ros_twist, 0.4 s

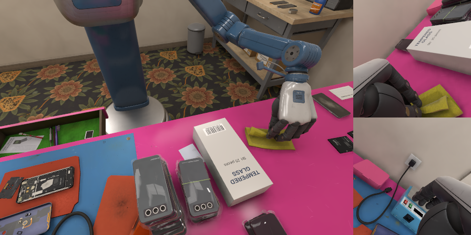R 747 -273 1023, 10 -1 -100, 100 1 10, 136, tips 21 -16 175, 30 148 177, 6 149 178, -18 150 173, -40 147 146. L 738 525 804, 4 -3 -100, -92 40 -4, 0, tips 21 -56 178, 32 -74 179, 5 -72 178, -18 -70 173, -40 -73 155. Camera 1014 84 1327, -64 17 -75, 27 96 -1

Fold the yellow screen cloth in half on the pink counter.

right_twist: {linear: {x: 0.000, y: 0.000, z: 0.000}, angular: {x: 0.00, y: 0.00, z: 0.00}}
right_gripper: {position: 0.136}
right_thumb: {thumb_x: 0.000, thumb_y: 0.000, thumb_z: 0.000}
right_index: {index_x: 0.000, index_y: 0.000, index_z: 0.000}
right_middle: {middle_x: 0.000, middle_y: 0.000, middle_z: 0.000}
right_ring: {ring_x: 0.000, ring_y: 0.000, ring_z: 0.000}
right_little: {little_x: 0.000, little_y: 0.000, little_z: 0.000}
left_twist: {linear: {x: 0.011, y: -0.005, z: -0.019}, angular: {x: 0.00, y: 0.00, z: 0.00}}
left_gripper: {position: 0.000}
left_thumb: {thumb_x: 0.000, thumb_y: 0.000, thumb_z: 0.000}
left_index: {index_x: 0.000, index_y: 0.000, index_z: 0.000}
left_middle: {middle_x: 0.000, middle_y: 0.000, middle_z: 0.000}
left_ring: {ring_x: 0.000, ring_y: 0.000, ring_z: 0.000}
left_little: {little_x: 0.000, little_y: 0.000, little_z: 0.000}
